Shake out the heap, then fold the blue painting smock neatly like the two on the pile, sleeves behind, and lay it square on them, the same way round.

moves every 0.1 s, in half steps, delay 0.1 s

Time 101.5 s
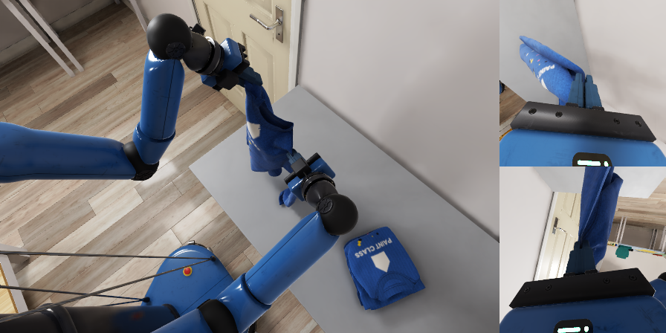C563 R514653335476552582422540452002e469650240 L494621366559577524578438511007e419641329

R522468486486514478500 L501494504498486498500
R522466486484512479500 L499494504498486498500
R520464486484512479500 L499496504497488496500
R519464484482512479500 L501494504497488496500
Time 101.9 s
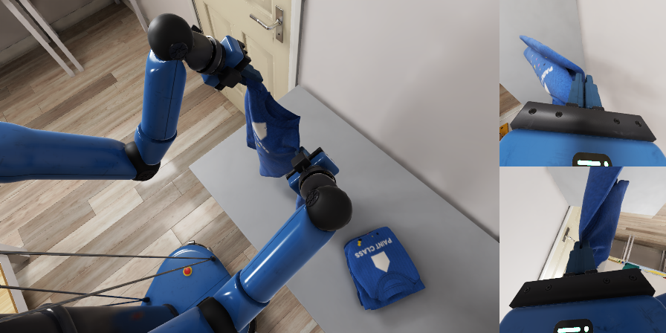C563 R519646331494563578424548456002e469649241 L494620367557577528575437521007e420640328

R519462484482512479500 L501494504498488498500
R519460484482512479500 L499494504498486498500
R520460486484512479500 L499494504497486496500
R522460486484512479500 L501492504497488496500
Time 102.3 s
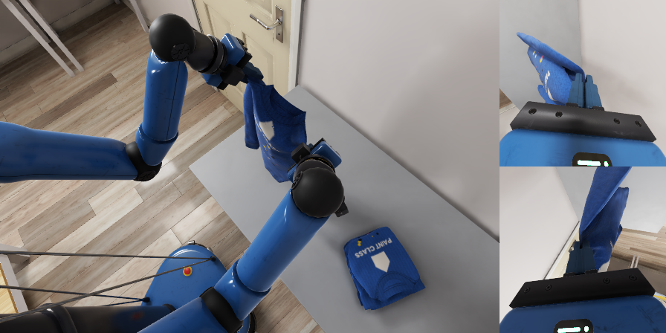C563 R523637328512572568428554456002e471647246 L494619368555577532571436529007e421640328

R521458484484512479500 L500492502496488499500
R519456484482512479500 L500492502496488499500
R519456484482512479500 L501492504497486496500
R520456486482512479500 L501494504497486496500
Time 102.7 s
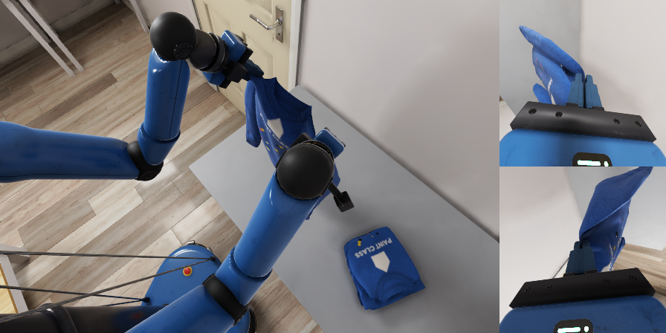C563 R528628325530577557433559455002e473644252 L494617369554577535567436537007e423639328

R518456487484512479500 L499494504498488498500
R518452485484514479500 L498492502498488498500
R518454485484512479500 L500492502498488498500
R510472490489506486500
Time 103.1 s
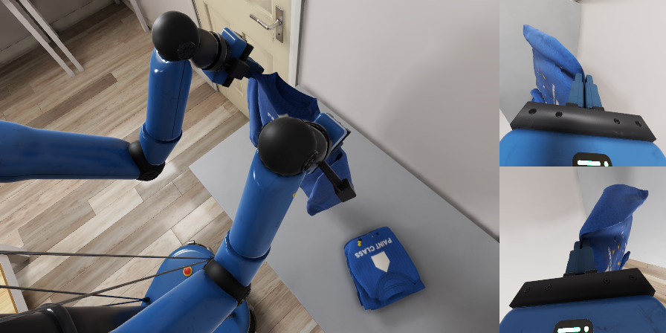C563 R532618321547577543438563453002e475639260 L494616369551577539562436545007e424638327

R502490498
R500498500
hold
hold
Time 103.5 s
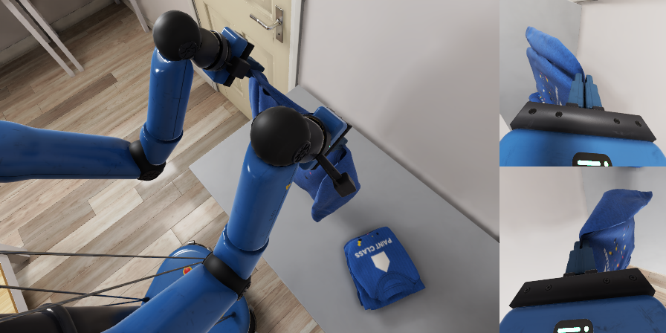C563 R533616321551576540440564452002e475637262 L494616370551577539561436546007e425637327

L498498500
L498498500500498498500
hold
L500500498500500500500
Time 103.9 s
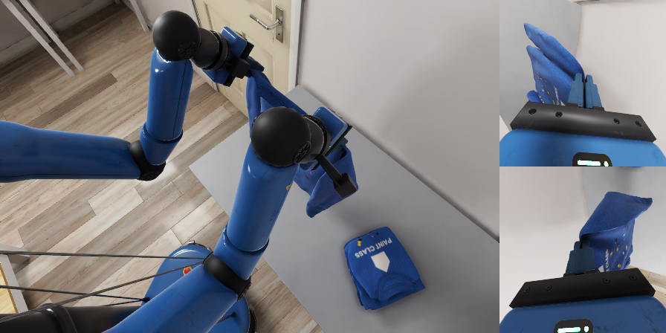C563 R533616321551576540440564452002e475637262 L494616370551576540560435547007e425637327

hold
L500498500
hold
hold
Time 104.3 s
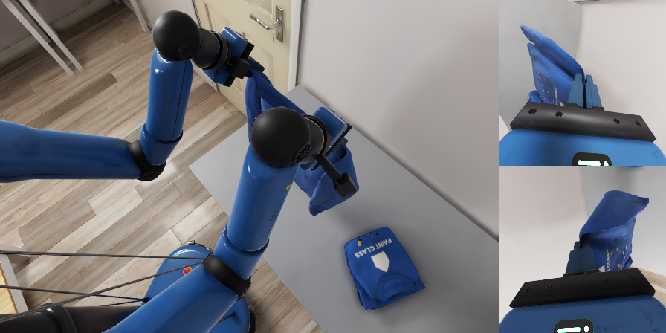C563 R533616321551576540440564452002e475637262 L494616370551576540560435547007e425637327

hold
hold
hold
hold
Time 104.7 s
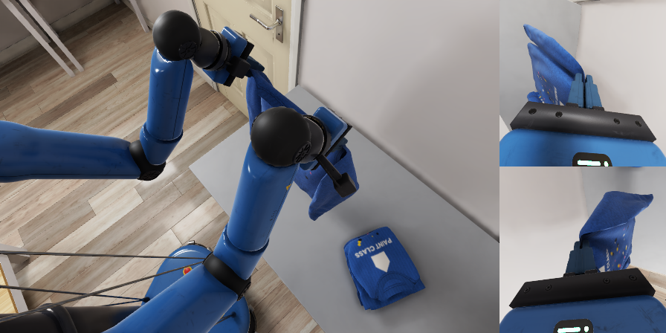C563 R533616321551576540440564452002e475637262 L494616370551576540560436547007e425637327

hold
hold
hold
hold
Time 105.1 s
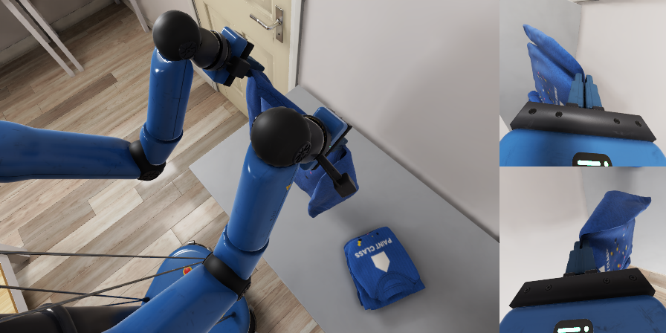C563 R533616321551576540440564452002e475637262 L494616370551576540560435547007e425637327

hold
hold
hold
hold
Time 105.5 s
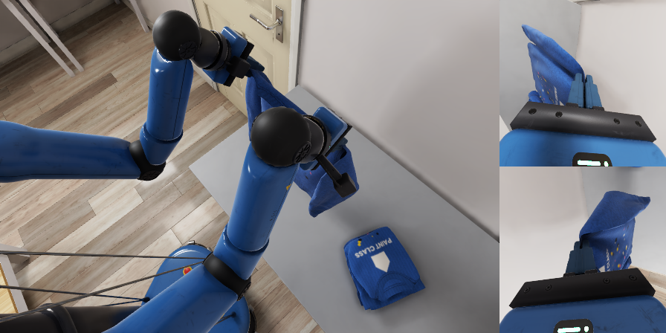C563 R533616321551576540440564452002e475637262 L494616370551576540560435547007e425637327

hold
hold
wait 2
R552416537516502479500 L546418542516498479500
R595346566532502462500 L585348578529498460500
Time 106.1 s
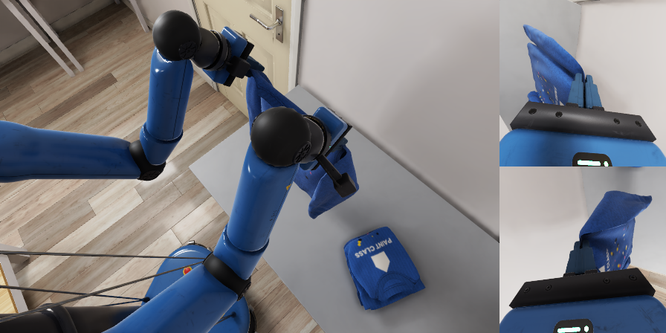C563 R533616321551576540440564452002e475637262 L494616370551576540560435547007e425637327

R572386548524500473500 L561386558521498472500
R521482513507500493500 L515482516507500493500
R462616470487500517500 L462616468487500517500
R422706439472500534500 L426706438472500534500
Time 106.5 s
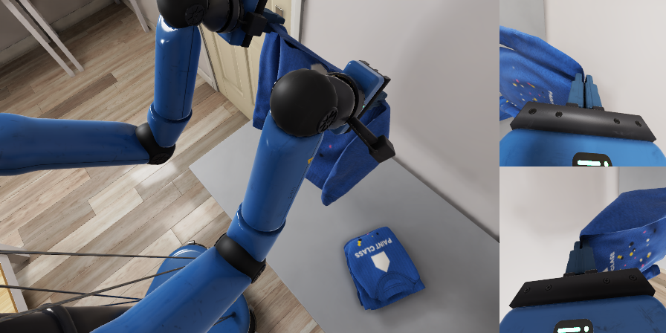C563 R546596330562561549452579463002e482629268 L506596381563560549547420537007e432629332

R436652451478500526500 L438652450478500526500
R483530487495500507500 L481530487495500507500
R550386538513500483500 L548384538515500481500
R593294573526500465500 L591294573528500464500
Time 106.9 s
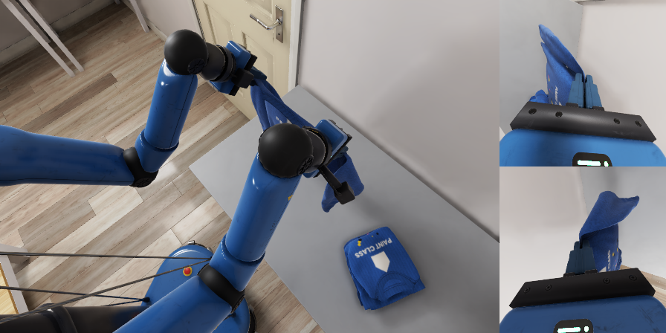C563 R535623321552575541441566454002e473641258 L496623372552575541559434547007e420641325

R571344554522500474500 L567346557522500474500
R519466513507500493500 L517466515505500495500
R450612460487500517500 L452612460485500519500
R403702426472500534500 L407702424472500534500
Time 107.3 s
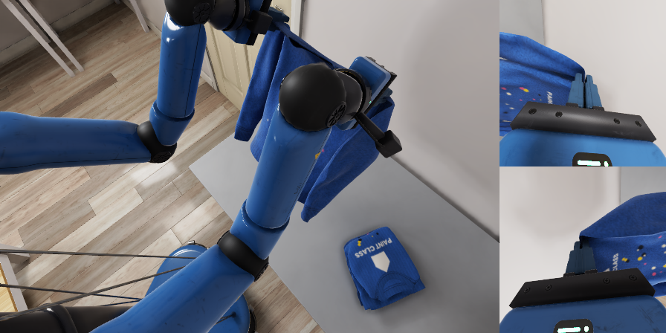C563 R549597332562561549452579463002e483628269 L509597383563560549547420538007e433628333

R424650441478500526500 L426648440478500526500
R478532482493500507500 L479532484495500507500
R550390538513500483500 L548388540515500481500
R595300574528500466500 L593298576528500464500
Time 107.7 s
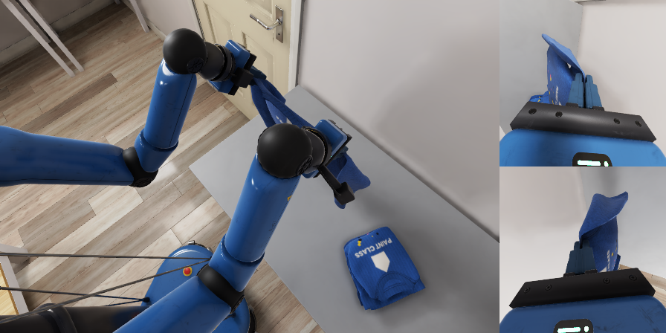C563 R535623321552575541441566454002e473641258 L495623371552575541559434547007e420641325

R571348556522500474500 L570346558522500474500
R519460515504500491500 L519460515505500495500
R464580472488500514500 L464582470487500517500
R431650445477500529500 L431650444477500529500
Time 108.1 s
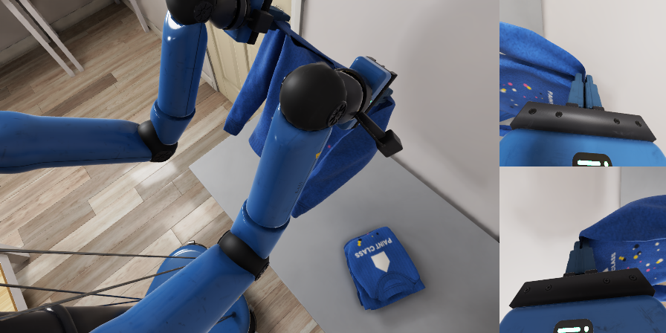C563 R549597332563561549452579463002e483628269 L510596383563560549547420538007e433628333

R445612457482500522500 L447612457484500521500
R479538486 L481538485493500507500
hold
hold
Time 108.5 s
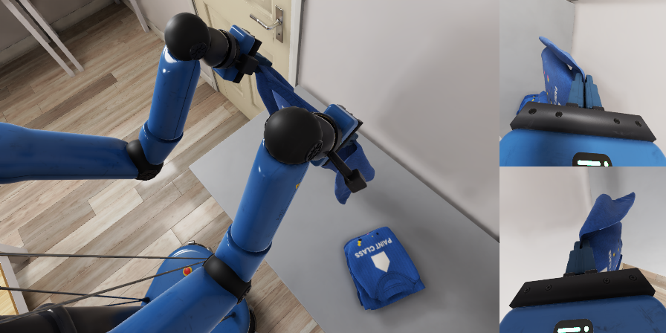C563 R538617324553574542442568455002e476637262 L499617374554573542557432546007e424637328

hold
R500498498
hold
R495494493 L495494495
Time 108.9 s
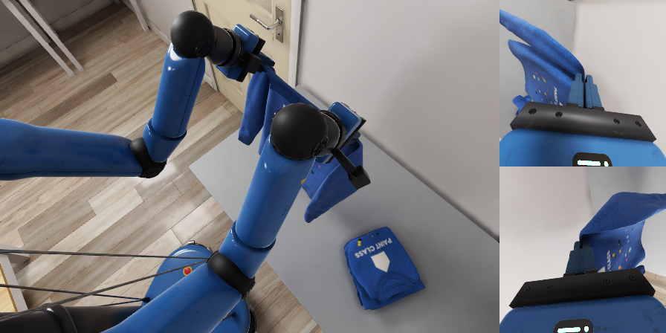C563 R540618325553574541441567454002e477637262 L501618376553574541558433546007e425637328

hold
hold
L502500502
hold
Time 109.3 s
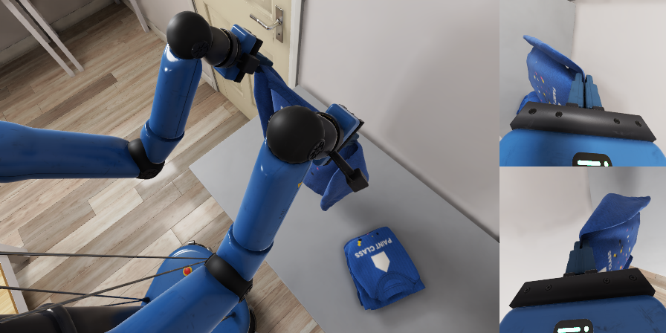C563 R539618324553574541442567454002e477637262 L500618375553574541558433546007e424637328

hold
hold
hold
hold
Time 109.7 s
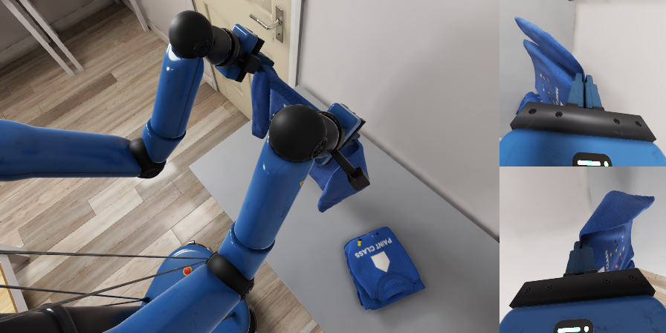C563 R540618325553574541442567454002e477637262 L500618375553574541558433546007e425637328

hold
hold
hold
hold
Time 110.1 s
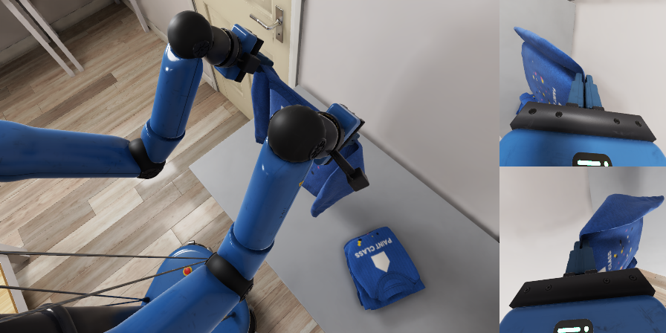C563 R540618324553574541442567454002e477637262 L500618375553574541558433546007e425637328

hold
hold
hold
hold
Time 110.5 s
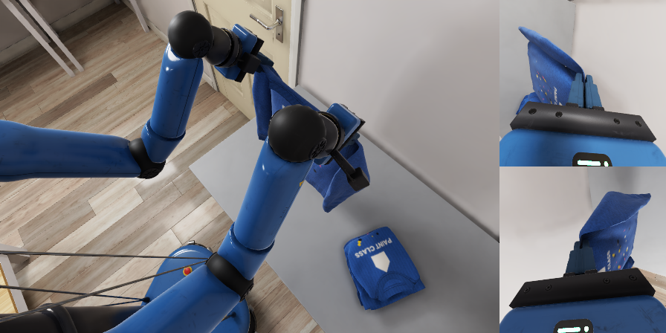C563 R540618324553574541442567454002e477637262 L500618375553574541558433546007e425637328

hold
hold
hold
hold
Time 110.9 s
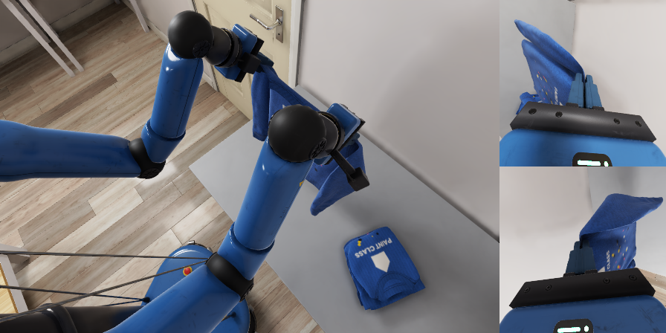C563 R540618324553574541442567454002e477637262 L500618375553574541558433546007e425637328

hold
hold
hold
hold
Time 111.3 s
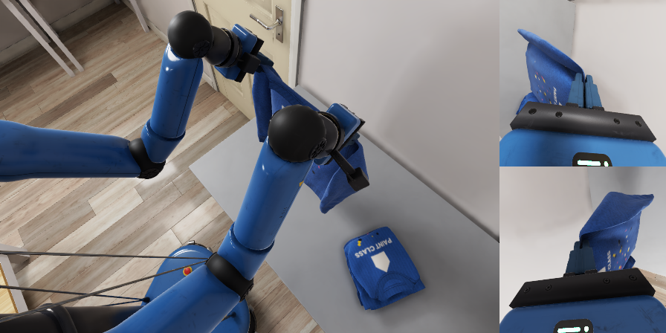C563 R540618324553574541442567454002e477637262 L500618375553574541558433546007e425637328

hold
hold
hold
hold
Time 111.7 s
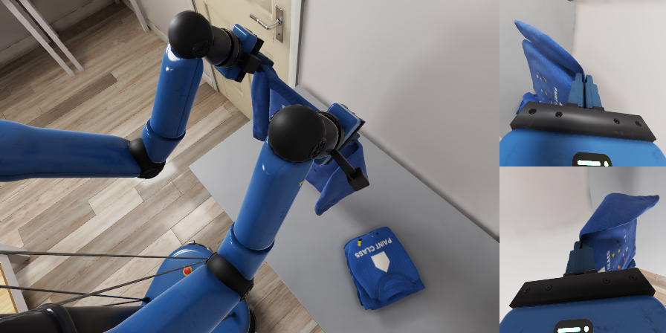C563 R540618324553574541442567454002e477637262 L500618375553574541558433546007e425637328

hold
R515512518494492499500 L515512518503508508500
R531526535487484498500 L530526533504516513500
R538532540484482499500 L538532540504518513500
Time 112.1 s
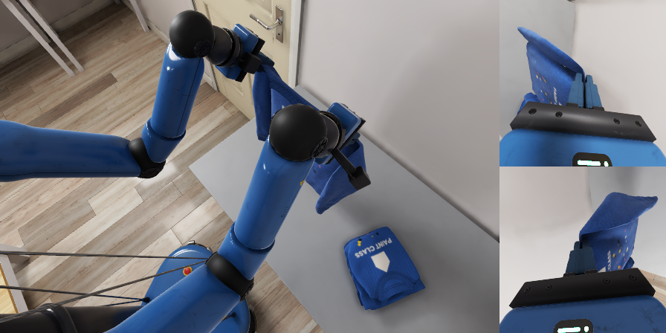C563 R541619326552575541443566452002e477636262 L501619376552575541560434544007e425636329

R538532542484482499500 L540532541506518513500
R538530540485482497500 L538530540507518515500
R535528538487482496500 L535528536507520515500
R533526537485480497500 L533528535506520513500
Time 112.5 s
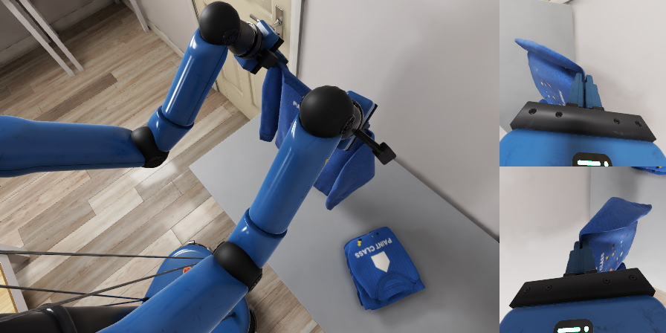C563 R549626335547579538451560437002e481631266 L510626386549579537573440532007e428632333

R533528537485480497500 L533526537506518513500
R535530538485482497500 L535528538506518513500
R538530540485482497500 L536530540504518513500
R538528540485480497500 L536530540505520515500
